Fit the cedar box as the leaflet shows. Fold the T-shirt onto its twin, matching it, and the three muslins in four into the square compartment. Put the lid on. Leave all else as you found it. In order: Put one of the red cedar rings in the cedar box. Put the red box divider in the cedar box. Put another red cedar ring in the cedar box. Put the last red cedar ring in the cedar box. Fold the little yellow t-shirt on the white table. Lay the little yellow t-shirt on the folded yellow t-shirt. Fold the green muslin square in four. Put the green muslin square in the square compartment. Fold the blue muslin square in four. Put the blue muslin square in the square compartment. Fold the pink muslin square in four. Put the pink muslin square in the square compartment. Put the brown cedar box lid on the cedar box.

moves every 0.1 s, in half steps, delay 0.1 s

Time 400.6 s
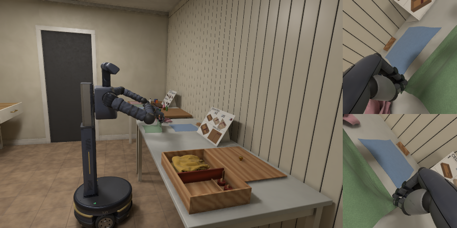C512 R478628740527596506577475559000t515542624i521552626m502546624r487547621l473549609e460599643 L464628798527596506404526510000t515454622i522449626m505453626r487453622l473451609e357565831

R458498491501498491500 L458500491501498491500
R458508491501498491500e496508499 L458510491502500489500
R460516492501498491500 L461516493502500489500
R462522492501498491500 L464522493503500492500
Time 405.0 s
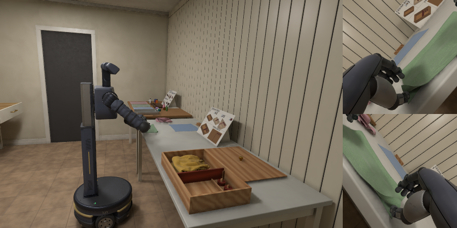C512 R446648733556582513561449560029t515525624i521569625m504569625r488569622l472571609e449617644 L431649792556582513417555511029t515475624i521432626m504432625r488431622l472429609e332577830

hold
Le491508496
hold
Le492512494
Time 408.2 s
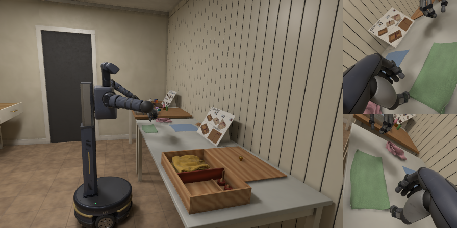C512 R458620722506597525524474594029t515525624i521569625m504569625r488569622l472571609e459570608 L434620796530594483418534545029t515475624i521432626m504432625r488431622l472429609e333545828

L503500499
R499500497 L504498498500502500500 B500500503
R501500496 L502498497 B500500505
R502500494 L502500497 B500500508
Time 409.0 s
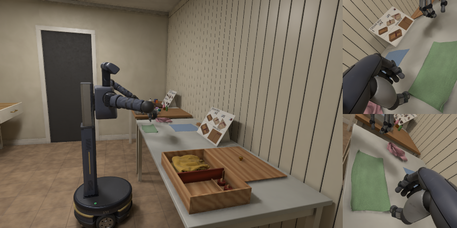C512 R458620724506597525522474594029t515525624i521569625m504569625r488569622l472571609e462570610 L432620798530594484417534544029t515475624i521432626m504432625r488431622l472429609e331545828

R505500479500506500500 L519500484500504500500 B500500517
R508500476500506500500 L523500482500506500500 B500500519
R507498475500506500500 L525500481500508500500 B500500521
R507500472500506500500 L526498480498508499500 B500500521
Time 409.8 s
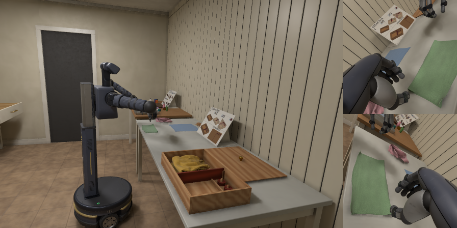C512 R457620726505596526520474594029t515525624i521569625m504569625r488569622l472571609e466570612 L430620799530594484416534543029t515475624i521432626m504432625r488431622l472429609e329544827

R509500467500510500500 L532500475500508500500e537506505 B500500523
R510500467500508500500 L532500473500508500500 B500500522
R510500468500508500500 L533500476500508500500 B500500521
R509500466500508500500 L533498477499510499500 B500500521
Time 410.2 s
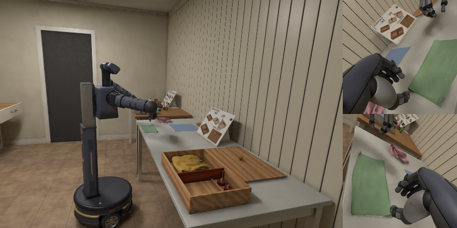C512 R457620726505596526520474594029t515525624i521569625m504569625r488569622l472571609e467570612 L430621799530594485416534542029t515475624i521432626m504432625r488431622l472429609e328545827

R511500468499508501500 L531498474499510499500 B500500520
R509500471499508501500 L530500476500508500500 B500500518
R508500472499508498500 L529500478500506500500 B500500516
R508500472500508500500 L526500481500506500500 B500500514
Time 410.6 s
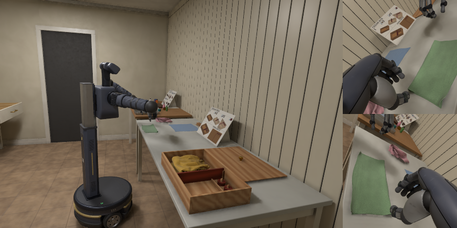C512 R457620726505597525520474594029t515525624i521569625m504569625r488569622l472571609e467570612 L431621799530594484416534543029t515475624i521432626m504432625r488431622l472429609e329545826

R508500475500506500500 L523498481502506499500 B500500513
R507500479500506500500 L520500484500506500500 B500500511
R504500482 L517500486500506500500 B500500508
R505500484500504500500 L516500488 B500500506
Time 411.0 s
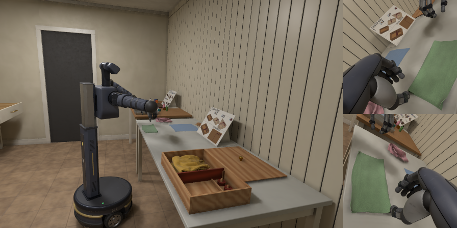C512 R457620725506597525522474594029t515525624i521569625m504569625r488569622l472571609e467569611 L432620798530594484417534544029t515475624i521432626m504432625r488431622l472429609e330545825

R505500486500504500500 L514500489500502500500
R503500490 L510500493500502500500
R501500492500502500500 L506500495500502500500
R501500494 L505498496500502500500
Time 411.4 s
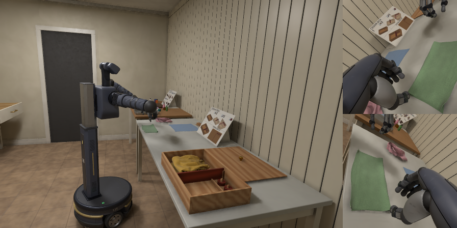C512 R458620723506597525523474594029t515525624i521569625m504569625r488569622l472571609e465569609 L434621797530594484417534545029t515475624i521432626m504432625r488431622l472429609e332545825

R500500497 L503498498
L502500499
hold
hold
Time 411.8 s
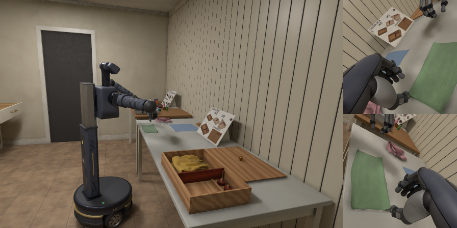C512 R458620722506597525523474594029t515525624i521569625m504569625r488569622l472571609e465569609 L434620796529594483418534546029t515475624i521432626m504432625r488431622l472429609e333545825

hold
E490503
E467510
E440518
E427522
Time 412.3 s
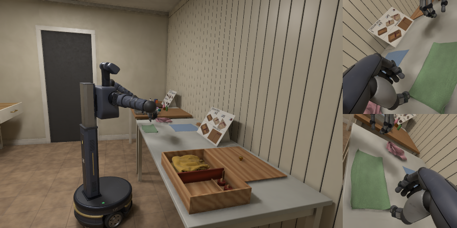C512 R458620722506597525523474594029t515525624i521569625m504569625r488569622l472571609e465569609 L434620796529594483418534546029t515475624i521432626m504432625r488431622l472429609e333545825

E437519
hold
hold
hold
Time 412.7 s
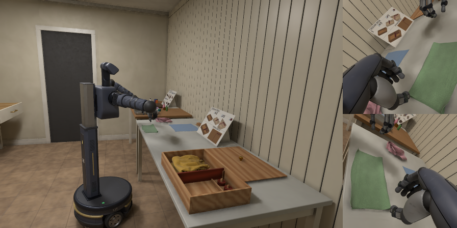C512 R458620722506597525523474594029t515525624i521569625m504569625r488569622l472571609e465569609 L434620796529594483418534546029t515475624i521432626m504432625r488431622l472429609e333545825

hold
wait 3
B500500503
B500500514
B500500530
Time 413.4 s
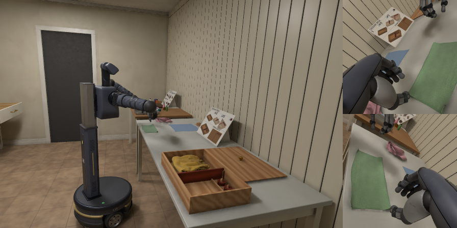C512 R458620722506597525523474594029t515525624i521569625m504569625r488569622l472571609e465569609 L434620796529594483418534545029t515475624i521432626m504432625r488431622l472429609e333545825

R498500503 L498500503 B500500546
B500500557
L496500502 B500500565
L497500500 B500500568
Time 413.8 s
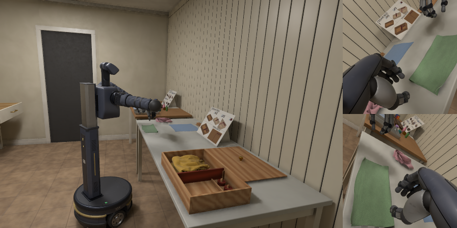C512 R453620736503597526511474596029t515525624i521569625m504569625r488569622l472571609e475569624 L420621806531594487412534534029t515475624i521432626m504432625r488431622l472429609e316545822

B500500566
B500500560
B500500550
B500500537
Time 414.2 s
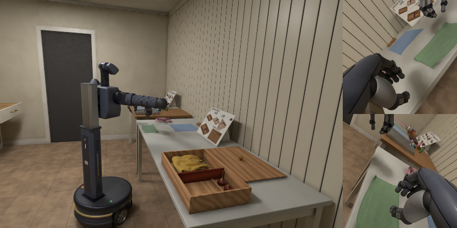C512 R440620758497597526490474596029t515525624i521569625m504569625r488569622l472571609e487569656 L392621819533594495407534514029t515475624i521432626m504432625r488431622l472429609e285545810

L503498498 B500500521
hold
R503500498
L502500499
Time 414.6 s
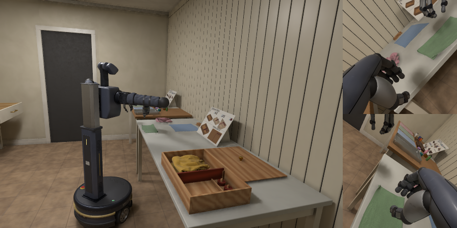C512 R436620763496597526484474595029t515525624i521569625m504569625r488569622l472571609e488569661 L385620821534594496406534509029t515475624i521432626m504432625r488431622l472429609e281545807

hold
hold
hold
E486500
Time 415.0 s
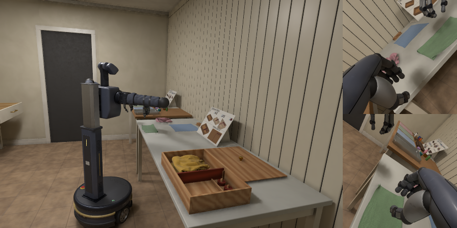C512 R437620762496597526484474595029t515525624i521569625m504569625r488569622l472571609e488569661 L386620821534594496406534509029t515475624i521432626m504432625r488431622l472429609e281545808

E459499
E428498
E410498
E413498
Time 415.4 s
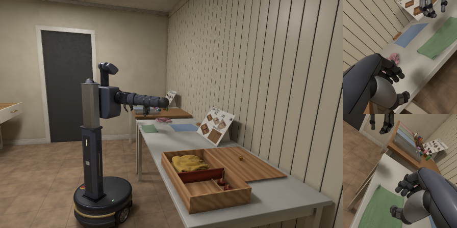C512 R437620762496597526485474595029t515525624i521569625m504569625r488569622l472571609e488569661 L386620821534594496406534509029t515475624i521432626m504432625r488431622l472429609e281545808

E438499
hold
hold
hold
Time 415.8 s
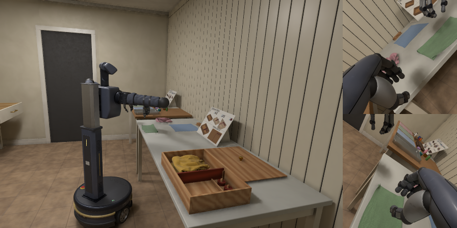C512 R437620762496597526485474595029t515525624i521569625m504569625r488569622l472571609e488569661 L386620821534594496406534509029t515475624i521432626m504432625r488431622l472429609e281545808

hold
hold
hold
R507502500498492499500t500501500i500498500m500498500r500498500l500498500
R516506500497484498500t500502500m500499500
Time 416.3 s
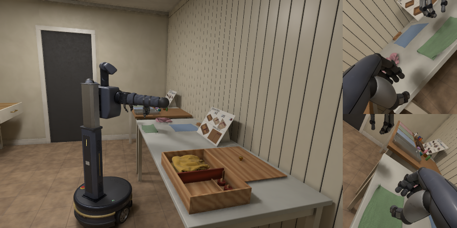C512 R437621762496597525484474595029t515525624i521568625m504569625r488569622l472571609e488569660 L386620821534594496406534509029t515475624i521432626m504432625r488431622l472429609e281545808

R524508502498476496500t501511498i500493499m501497499
R530508504498470496500t500503500i500498500m500499500
R533510503496468495500t501510498i500494499m500496499
R533510503496468495500t499496501i500503500m500500501
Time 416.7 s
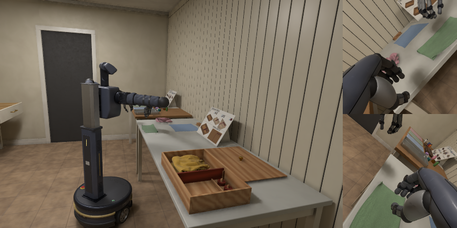C512 R443622763494597522465477591019t516531623i521564625m504566625r488567622l472569609e488567659 L386620821534594496406534509029t515475624i521432626m504432625r488431622l472429609e281545808

R533510503496468495500m500501500
R533510503496466495500
R531510502495466497500
R531510502497466498500
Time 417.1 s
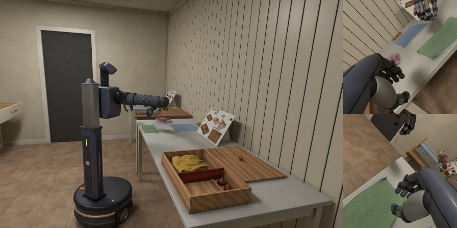C512 R450625763492598517443482580023t515528624i521566625m504566625r488567622l472569609e488568662 L386620821534594496406534509029t515475624i521432626m504432625r488431622l472429609e281545808

R531510502498466496500
R531510502496466495500
R533510503496466495500
R533510503496468495500
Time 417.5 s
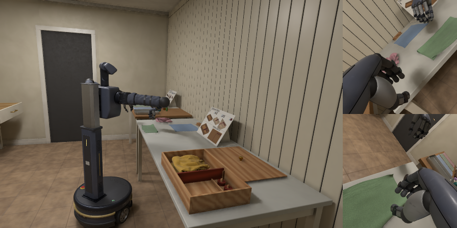C512 R457627763491599512424486563024t515528624i521566625m504567625r488567622l472569609e489569669 L386620821534594496406534509029t515475624i521432626m504432625r488431622l472429609e281545808

R533512503496468495500e505496540
R533512503496466495500e503498546
R532508505496466495500
R530510504496468495500
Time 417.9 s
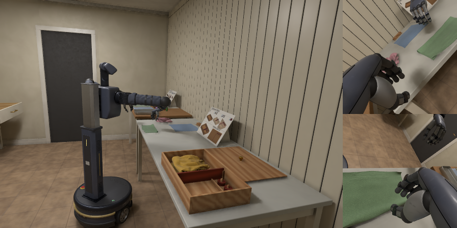C512 R465630764492599507410490542024t515528624i521566625m504567625r488567622l472569609e490570678 L386620821534594496406534509029t515475624i521432626m504432625r488431622l472429609e281545808

R531510502496468495500
R530510501496470495500
R524508502496476495500
R517506503498482496500
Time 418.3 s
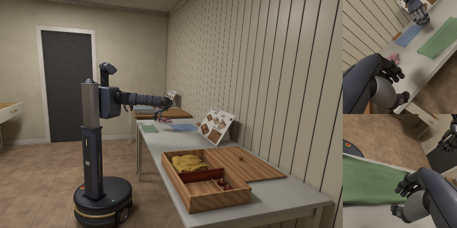C512 R471631764493600502403493522024t515528624i521566625m504567625r488567622l472569609e490571685 L386620821534594496406534509029t515475624i521432626m504432625r488431622l472429609e281545808

R509502501
hold
hold
hold
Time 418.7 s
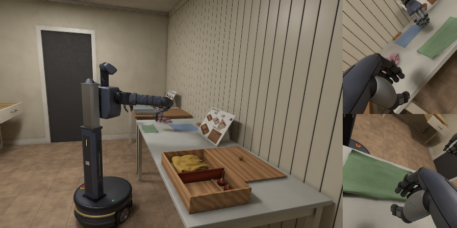C512 R473632764495600501401495514024t515528624i521566625m504567625r488567622l472569609e490571689 L386620821534594496406534509029t515475624i521432626m504432625r488431622l472429609e281545808

hold
L497500501
L495496501496496500500
L487494502490492501500
L481492505486488501500
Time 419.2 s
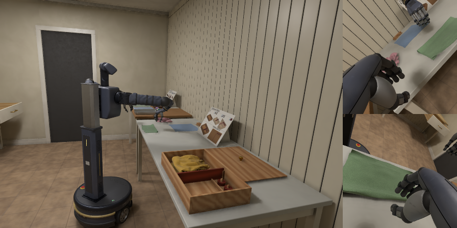C512 R473632765495600501401495514024t515528624i521566625m504567625r488567622l472569609e490571689 L385620821534594495406534508029t515475624i521432626m504432625r488431622l472429609e281545807

L474488508479482500500
L467484509475478499500
L461480507469474498500
L457476507464470498500
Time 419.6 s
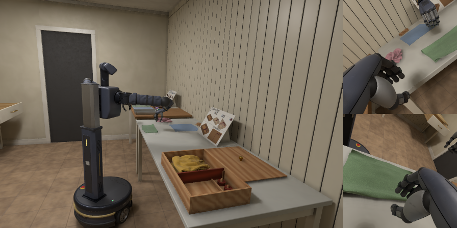C512 R473632765495600501401495514024t515528624i521566625m504567625r488567622l472569609e490571689 L380618822535593486406534490029t515475624i521432626m504432625r488431622l472429609e276543805

L452474511459466495500
L447470515455462490500
L445466519454460487500
L444466521459458483500
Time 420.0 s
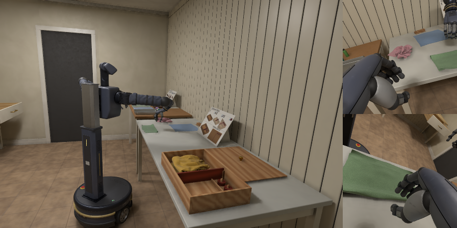C512 R473632764495600501401495514024t515528624i521566625m504567625r488567622l472569609e490571689 L368610824548581467417529452029t515475624i521432626m504432625r488431622l472429609e262542796

L445468523464458479500
L444472528471460478500
L446480533479462476500
L450488533488464477500
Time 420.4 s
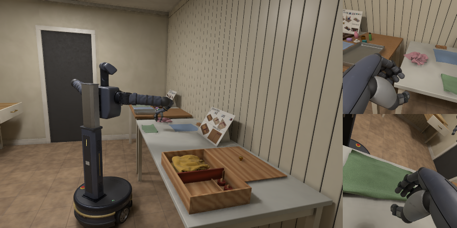C512 R473632764495600501401495514024t515528624i521566625m504567625r488567622l472569609e490571689 L358603829568565466439525425029t515475624i521432626m504432625r488431622l472429609e250547788

L453496533493466480500
L458502529498466483500e461574452
L468510523500468484500e471582455
L480518518498470483500
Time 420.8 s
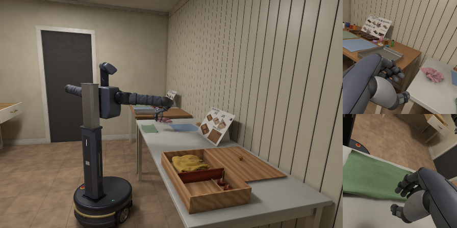C512 R473632765495600501401495514024t515528624i521566625m504567625r488567622l472569609e490571689 L347602838586549486469528409029t515475624i521432626m504432625r488431622l472429609e237567775

L495524513496472484500
L513524505493478484500
L534530497490484485500
R500500500 L560530489486488487500e543616493
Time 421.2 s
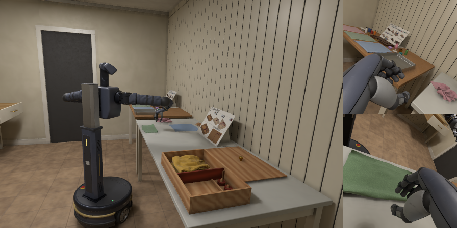C512 R473632765495600501401495514024t515528624i521566625m504567625r488567622l472569609e490571689 L348607841593538501490526404029t515475624i521432626m504432625r488431622l472429609e239591769

L583530481483494490500e560612505
L600528472482504494500e570594520
L611522465485510498500
L620514454485516503500
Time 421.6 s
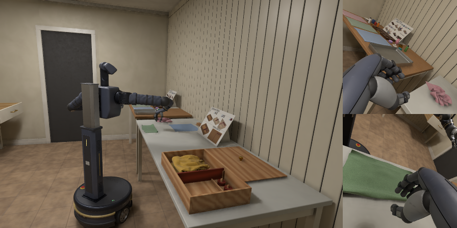C512 R473632765495600501401495514024t515528624i521566625m504567625r488567622l472569609e490571689 L367613836595532498493515401029t515475624i521432626m504432625r488431622l472429609e254613773

L626508444487520506500
L624502434491524511500
L623496424496528514500e591512558
L619490412500532516500e593498559
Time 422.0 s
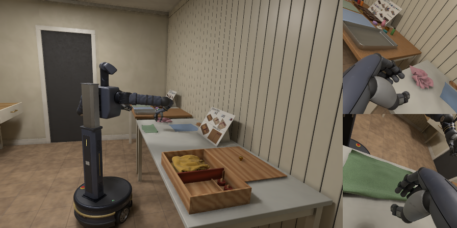C512 R473632765495600501401495514024t515528624i521566625m504567625r488567622l472569609e490571689 L395614822591536479476505403029t515475624i521432626m504432625r488431622l472429609e275620785

L609488404505534519500e594490557
L598490400508534521500e595480556
L586492397514534524500e593470552
L571494398518534524500e591462546
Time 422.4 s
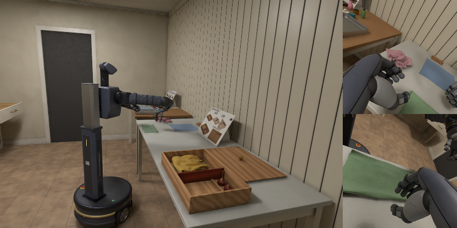C512 R473632765495600501401495514024t515528624i521566625m504567625r488567622l472569609e490571689 L419613799576551459451504413029t515475624i521432626m504432625r488431622l472429609e296616797

L556498401523534525500e587454542
L543502407526532527500e584448535
L532508417528528528500e580442530
L522514427530526527500e575440526
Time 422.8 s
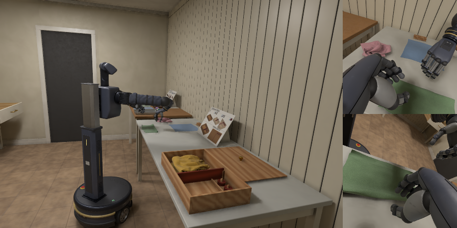C512 R473632765495600501401495514024t515528624i521566625m504567625r488567622l472569609e490571689 L429613779556569454432506427029t515475624i521432626m504432625r488431622l472429609e311608803

L511516437531524525500e567440521
L504518449531522525500e561440515
L497518461531520525500e558442508
L494518471531518523500e550444506
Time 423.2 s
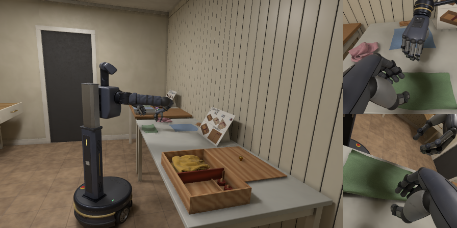C512 R473632765495600501401495514024t515528624i521566625m504567625r488567622l472569609e490571689 L431619765529590467417506444029t515475624i521432626m504432625r488431622l472429609e329592808

L493518480528514519500e545444503
L491516488527512518500e537452501
L490514494525510517500e531458499
L490512497521508515500e527464497
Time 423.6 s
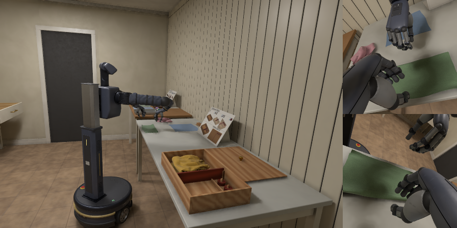C512 R473632765495600501401495514024t515528624i521566625m504567625r488567622l472569609e490571689 L429623762512598486411504455029t515475624i521432626m504432625r488431622l472429609e338581808

L491510499518506513500e523468497
L493508500516504509500e518474497
L495504501512502507500e513482498
L495502501507502504500
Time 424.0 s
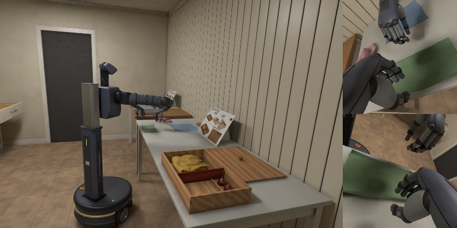C512 R473632765495600501401495514024t515528624i521566625m504567625r488567622l472569609e490571689 L426625762504600499409503459029t515475624i521432626m504432625r488431622l472429609e342575807

L497502501503502502500
hold
hold
R496508500 L505508499t500505500i500495500m500495500r500495500l500495500
